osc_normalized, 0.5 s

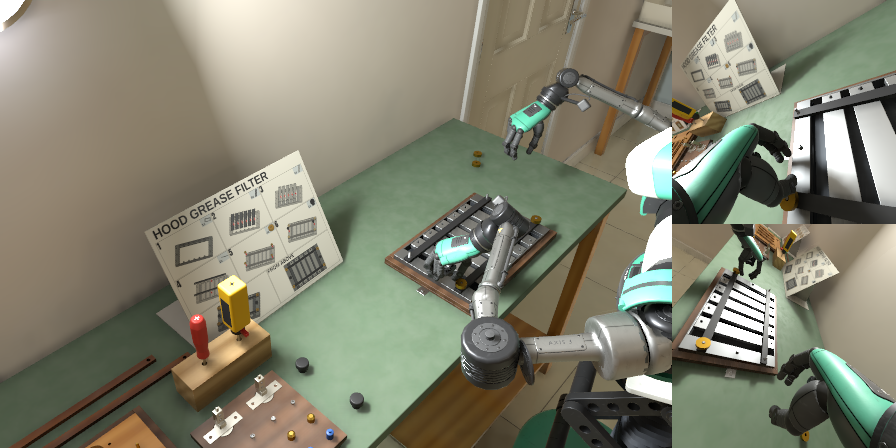R 470 -403 152, 0 -2 -100, 63 78 -1, 37, tips 15 21 124, 24 73 126, 7 73 125, -10 40 66, -21 39 60. L 490 62 56, 0 0 -100, -96 -28 0, 26, tips 17 -30 123, 24 -71 126, 7 -71 125, -10 -40 66, -21 -39 60. Base. Camera 226 1054 991, 39 -68 -62, -86 -50 1

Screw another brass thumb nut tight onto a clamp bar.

[0.000, 0.000, 0.000, 0.000, 0.000, 0.000, 0.23, 0.000, 0.000, 0.000, 0.000, 0.000, 0.000, 0.000, 0.000, 0.000, 0.000, 0.000, 0.000, 0.000, 0.000, 0.000, -0.150, 0.053, 0.003, 0.000, 0.000, 0.000, 0.19, -0.017, 0.040, 0.003, 0.000, 0.000, 0.000, 0.000, 0.000, 0.000, 0.000, 0.000, 0.000, 0.000, 0.000, 0.000, 0.000, 0.000, 0.000]
